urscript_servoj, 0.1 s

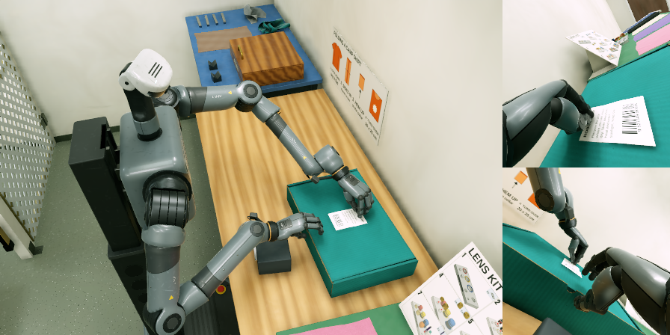R joints -19 31 -25 133 143 40 -123, 480 -131 102, 66 0 -75, 75 -1 66, 43, tips 17 17 123, 26 77 124, 6 77 124, -15 77 121. L joints 80 28 -108 69 57 7 41, 668 -103 99, 15 -35 -93, -49 79 -37, 0, tips 16 -46 121, 24 -52 125, 6 -50 124, -13 -51 121. Torso joints 698. Base. Camera 163 -934 1214, 12 72 -69, 97 -22 -6
servoj([-0.3359, 0.5412, -0.4294, 2.3200, 2.4878, 0.7009, -2.1394]) # right
rq_move(140) # right
set_thumb([0.017, 0.017, 0.123]) # right
set_index([0.026, 0.077, 0.124]) # right
set_middle([0.006, 0.077, 0.124]) # right
set_ring([-0.015, 0.077, 0.121]) # right
servoj([1.3896, 0.4844, -1.8787, 1.2122, 0.9946, 0.1228, 0.7172]) # left
rq_move(255) # left
set_thumb([0.016, -0.046, 0.121]) # left
set_index([0.024, -0.052, 0.125]) # left
set_middle([0.006, -0.050, 0.124]) # left
set_ring([-0.013, -0.051, 0.121]) # left
set_torso([0.698])
set_base([0.000, 0.000, 0.0000])

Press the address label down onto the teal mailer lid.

servoj([-0.3263, 0.5323, -0.4309, 2.2934, 2.4801, 0.6880, -2.1303]) # right
rq_move(134) # right
set_thumb([0.017, 0.016, 0.123]) # right
set_index([0.026, 0.078, 0.124]) # right
set_ring([-0.015, 0.078, 0.121]) # right
servoj([1.3907, 0.4655, -1.8998, 1.1893, 1.0018, 0.1371, 0.7261]) # left
set_thumb([0.021, -0.070, 0.109]) # left
set_index([0.023, -0.034, 0.116]) # left
set_middle([0.006, -0.043, 0.120]) # left
set_ring([-0.013, -0.052, 0.121]) # left
set_base([0.000, 0.000, -0.0001])
